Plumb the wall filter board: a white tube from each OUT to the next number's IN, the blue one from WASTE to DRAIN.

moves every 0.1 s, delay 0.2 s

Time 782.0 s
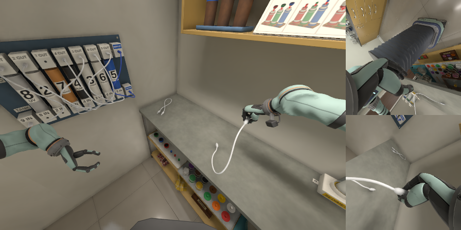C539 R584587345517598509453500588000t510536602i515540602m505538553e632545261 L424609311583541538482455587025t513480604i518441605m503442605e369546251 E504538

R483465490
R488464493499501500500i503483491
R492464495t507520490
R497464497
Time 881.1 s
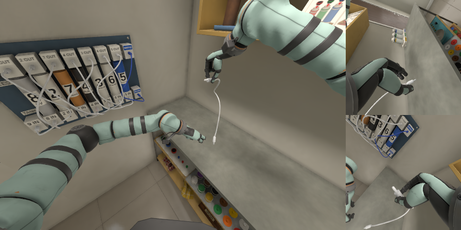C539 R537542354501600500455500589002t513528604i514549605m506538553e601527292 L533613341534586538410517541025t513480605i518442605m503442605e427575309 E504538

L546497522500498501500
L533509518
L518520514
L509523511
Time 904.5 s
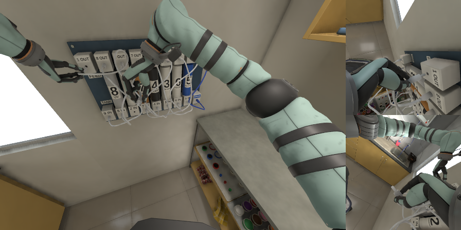C539 R477545323501600492401500483003t515528605i513549605m506538553e558534306 L417536355548529583538408511000t511469605i518454606m503458605e376526259 E504538

R502499499
hold
hold
L500498500
L500497502
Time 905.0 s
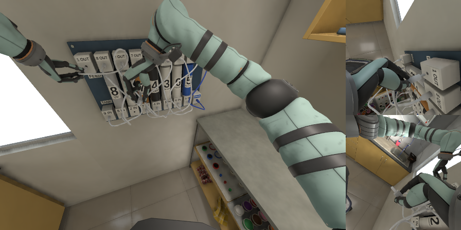C539 R477545323501600492401500483003t514528605i513549605m506538553e558535306 L417536355548529583538408511000t511469605i518454606m503458605e376526260 E504538

L500498503
L500498503
L500498502501500500500
L500498502
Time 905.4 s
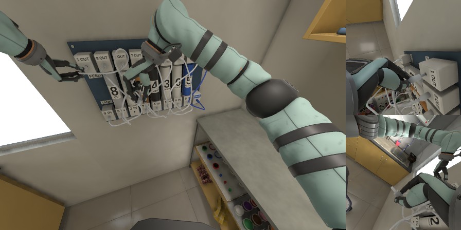C539 R477545323501600492401500483003t514528605i513549605m506538553e558535306 L417536357548529583538408511000t511469605i518454606m503458605e377526261 E504538

L500499502501499500500
L501499502501499501500
hold
hold
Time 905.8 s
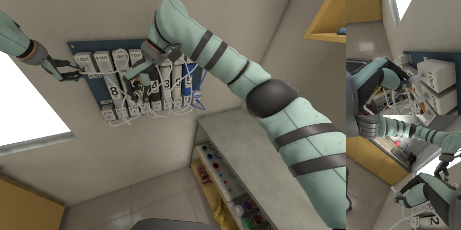C539 R477545323501600492401500483003t514528605i513549605m506538553e558535306 L416536358548528583538408510000t511469605i518454606m503458605e377526261 E504538

hold
R501499500 L499499505501499500500
L498500509501498500500
L497500512i500509497
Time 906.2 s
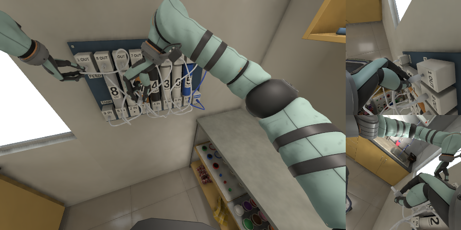C539 R477545324501600492401500483003t514528605i513549605m506538553e558535306 L416536359547528583538408510000t511469605i517454606m503459604e377526262 E504538

L497501512
L497501513
L497502516
L497502518
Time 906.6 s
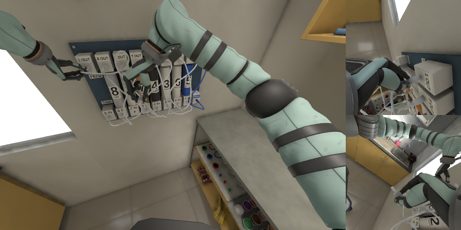C539 R477545324501600492401500483003t514528605i513549605m506538553e557535308 L414536363546528584538408510000t510469605i518454606m503459604e377527267 E504538

L499502517
hold
L500502515
L500501515
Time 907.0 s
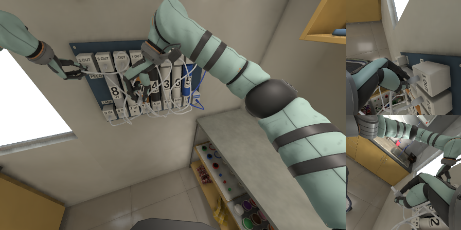C539 R477545324501600492401500483003t514528605i513549605m506538553e557535309 L414536365546528584538408510000t508470604i518454606m503460604e378527269 E504538

hold
L500501515
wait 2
R493510502 L500499508
R487519498 L500498502
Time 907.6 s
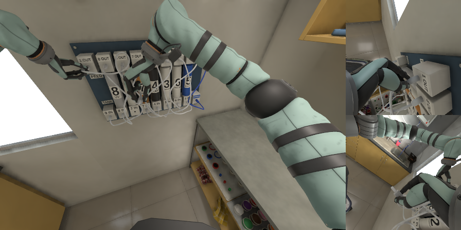C539 R477545325501600492401500483003t514528605i513549605m506538553e557535309 L414536366546528584538408510000t508469604i518454606m503460603e378527270 E504538

R484522495 L501498500
R484521492t500526489 L501498499
R485520489 L501498499t504495499i499503499m500496501
R486520488 Lt504504500i500494500m500488502
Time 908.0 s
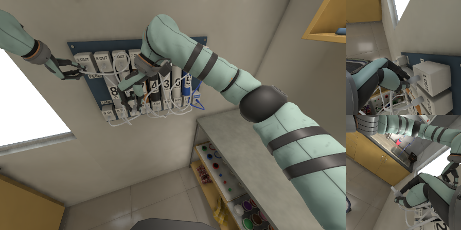C539 R471553320501600492401500483003t514528605i513549605m506538553e555539307 L414536362546528584538408510000t509469604i519454606m503459604e377527265 E504538

R485520488 Lt504509500i500488499m500484501
R485520489 Lt503510500i500488499m501485501
R485520489 Lt501508500i499491499
R486519488 Lt500504500i499496500m500497500
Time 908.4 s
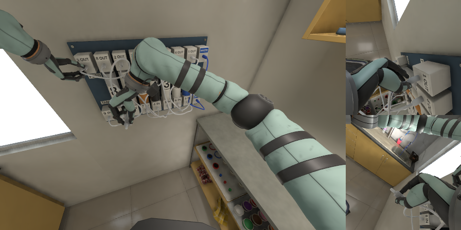C539 R464563315501600492401500483003t511528605i513549605m506538553e552544307 L414536362546528584538408510014t512474605i518447606m503447605e377527264 E504538

R486519487t504526488 Lt500501500i500499500
R486519488
R486520489 Li500501500
R485519489 L500497497
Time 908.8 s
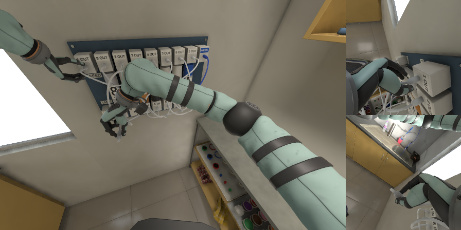C539 R457572311501600492401500483002t511528604i513549605m506538553e548550306 L415536362546528584538408510026t513480605i518441606m503442605e378527264 E504538

R486517490 L494494486499501499500
R489515491 L488490473
R493509492 L489488463499501499500
R497504495 L495488457499502499500
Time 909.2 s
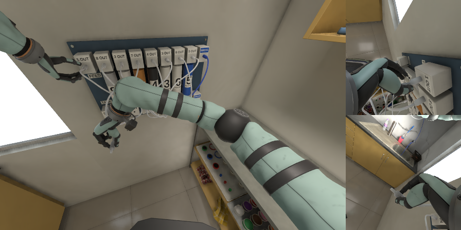C539 R451581306501600492401500483002t512528604i513549605m506538553e543555304 L412535358547528584537408510025t513480605i518442606m503442605e377526261 E504538

R500501497 L502488452499502499500
R501500498 L509490449498501499500
L512491452
L511493459498501500500e500503471
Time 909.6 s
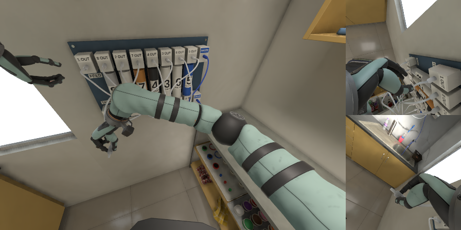C539 R449583306501600492401500483002t512528604i513549605m506538553e541557304 L411530339548528583536407510025t513480605i518442606m503442605e375524245 E504538

L508495472
L505496484499501499500
Rt505526489 L503497492
hold
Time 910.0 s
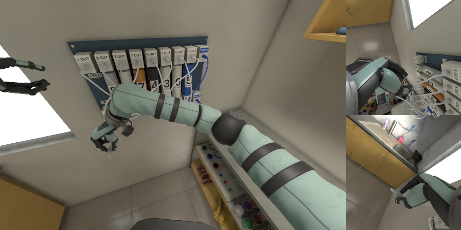C539 R449583306501600492401500483002t512528604i513549605m506538553e541557305 L414528324549529582536407512025t513480605i518442606m503442605e374524232 E504538

hold
L502498498
hold
hold
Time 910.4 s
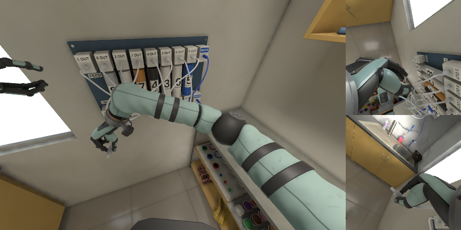C539 R449583306501600492401500483003t514528605i513549605m506538553e541557304 L415528322550529582535407512025t513480605i518442606m503442605e375524230 E504538

hold
hold
hold
hold
Rt501523491i504479490
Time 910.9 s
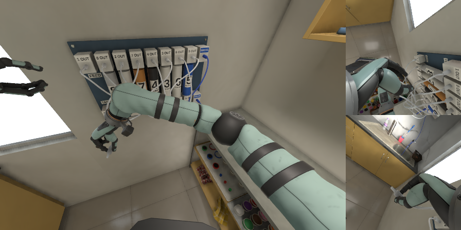C539 R449583306501600492401500483003t514528605i513549605m506538553e541557304 L415528322550529582535407512025t513480605i518442606m503442605e375524230 E504538

Rt500510497i501491497
Rt500499500i500501500
Rt500499500
Rt500499500i500502500
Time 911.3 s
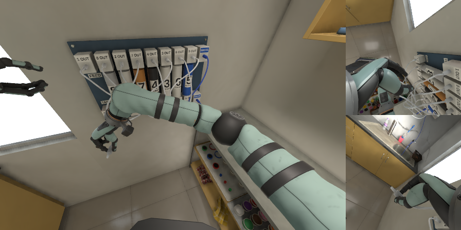C539 R449583306501600492401500483003t514527605i513549605m506538553e541557304 L415528322550529582535407512025t513480605i518442606m503442605e375524230 E504538

Rt500499500i500502500
Rt500496500i500504500
Rt499491499i499510500m500500502
Rt499487499i500515500m500499506
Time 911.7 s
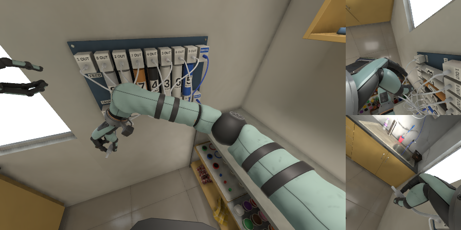C539 R449583306501600492401500483007t514525605i513551605m506538553e541557304 L415528322550529582535407512025t513480605i518442606m503442605e375524230 E504538

Rt499487499i500514500m500500506
Rt499491500i500509500m500500505
Rm500500505
hold
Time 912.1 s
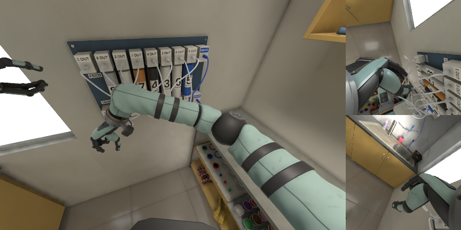C539 R449583306501600492401500483025t513513604i513565605m506537557e541557304 L415528322550529582535407512025t513480605i518442606m503442605e375524230 E504538

hold
R502498498
R506490495
R512479490
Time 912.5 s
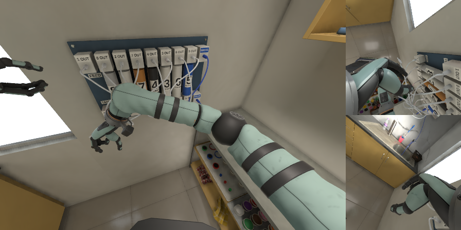C539 R449583306501600492401500483032t512509604i513569605m506537562e541557304 L415528322550529582535407512025t513480605i518442606m503442605e375524230 E504538

R519477490500502500500
R524481494500503500500
R531487501500504500500
R539494508500506500500
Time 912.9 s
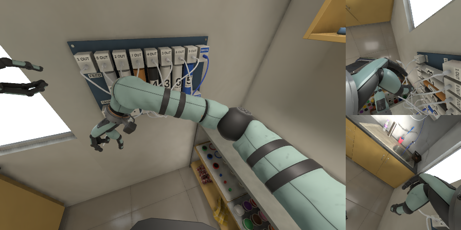C539 R454577303501600492401500484032t512508604i513569605m506537562e546553306 L415528322550529582535407512025t513480605i518442606m503442605e375524230 E504538

R544499513499508500500
R546500514499509499500
R547501514500509499500
R547501515500509500500
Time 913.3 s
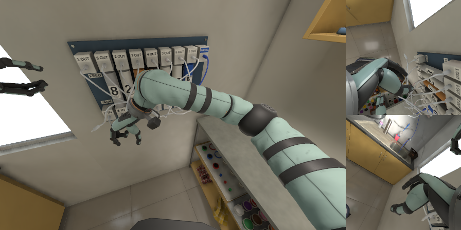C539 R469574306499600492400499493032t512508604i513569605m506537562e562552308 L415528322550529582535407512025t513480605i518442606m503442605e375524230 E504538

R547501515499509500500e541507491
R547501514499509499500e538506489
R547502515500509499500
R546501515500509499500
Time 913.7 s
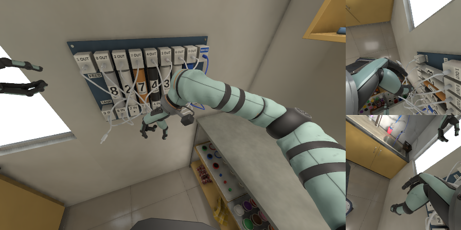C539 R489575313498600492400499508032t512508604i513569605m506537562e582554305 L415528322550529582535407512025t513480605i518442606m503442605e374525230 E504538

R543501514500508499500
R538501511500507500500
R527500508500505500500
R516499504500503499500
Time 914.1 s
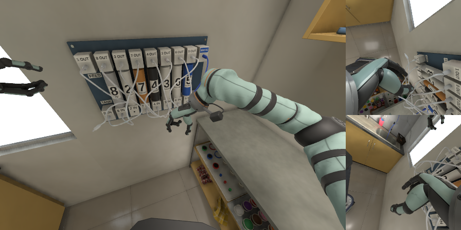C539 R509576320498600492402499521032t512508604i513569605m506537562e598556298 L415528322550529582535407512025t513480605i518442606m503442605e374525230 E504538

R508499502
hold
R501499499
hold
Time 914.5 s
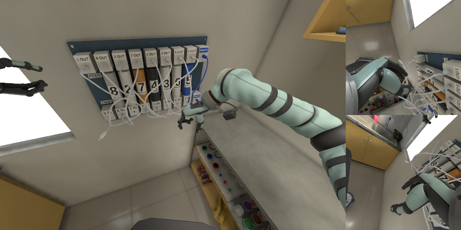C539 R517576323498600492403500526032t512508604i513569605m506537562e604556295 L414528322550529582535407512025t513480605i518442606m503442605e374525230 E504538

hold
hold
hold
hold
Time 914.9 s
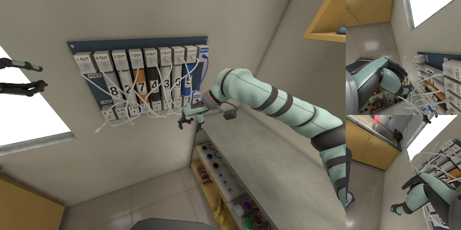C539 R517576323498600492403500526032t512508604i513569605m506537562e604556294 L414528322550529582535407512025t513480605i518442606m503442605e374525230 E504538

hold
hold
hold
hold
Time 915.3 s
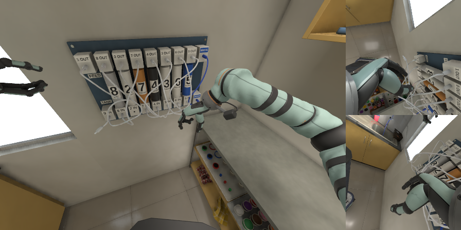C539 R517576323498600492403500526032t512508604i513569605m506537562e604556294 L414528322550529582535407512025t513480605i518442606m503442605e374525230 E504538

hold
hold
hold
hold
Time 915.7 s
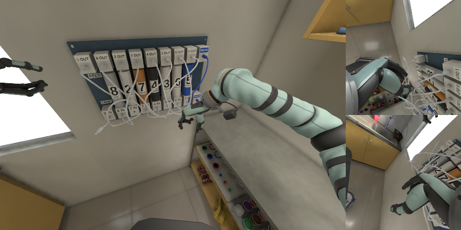C539 R517576323498600492403500526032t512508604i513569605m506537562e604556294 L414528322550529582535407512025t513480605i518442606m503442605e374525230 E504538

hold
hold
hold
hold
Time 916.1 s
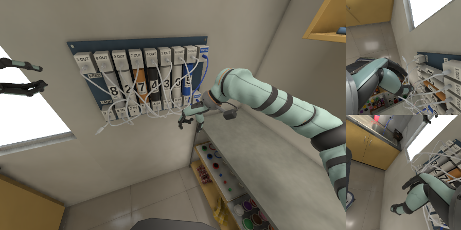C539 R517576323498600492403500526032t512508604i513569605m506537562e604556294 L414528322550529582535407512025t513480605i518442606m503442605e374525230 E504538

hold
B501497504
B506488517
B513476534
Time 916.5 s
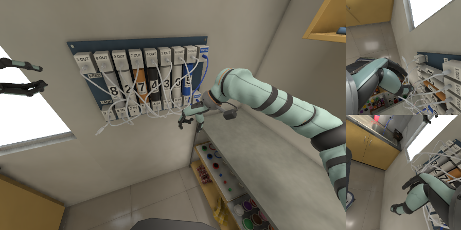C539 R517576323498600492403500526032t512508604i513569605m506537562e604556294 L414528322550529582535407512025t513480605i518442606m503442605e374525230 E504538

B519466548
B521461555
B521460556
L501499501 B518466548
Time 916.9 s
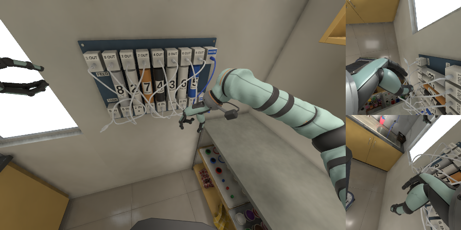C539 R519576323498600493403500526032t512508604i513569605m506537562e608556295 L416528323550529582535407512025t513480605i518442606m503442605e377524232 E504538

B513476534
B506489515
hold
hold
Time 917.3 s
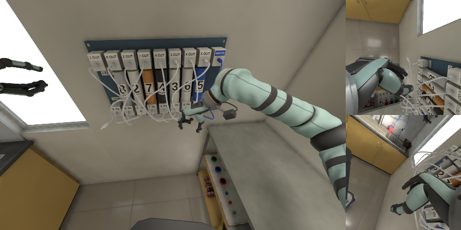C540 R516577323497600492403499526032t512508604i513569605m506537562e600556294 L414527322549530582536408512025t513480605i518442606m503442605e370524229 E504538

hold
hold
hold
hold
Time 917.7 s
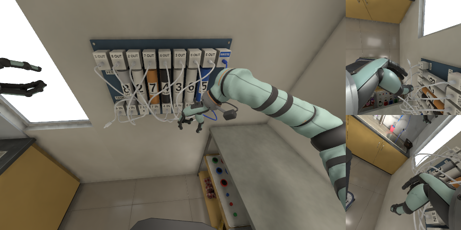C539 R517576323498600493403500526032t512508604i513569605m506537562e606556295 L415528322550529582535407512025t513480605i518442606m503442605e376525230 E504538

hold
hold
hold
L501509500495492497500
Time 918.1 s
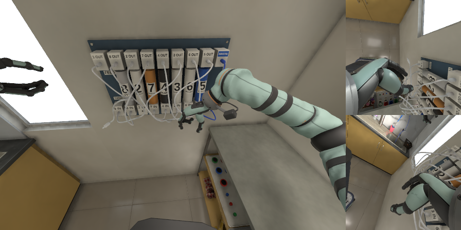C539 R517576323498600492403500526032t512508604i513569605m506537562e603556294 L415527322550530582535407512025t513480605i518442606m503442605e373524230 E504538

L505520505490485494500
L508523508488483494500
L508523507488482494500
L506523506488482494500
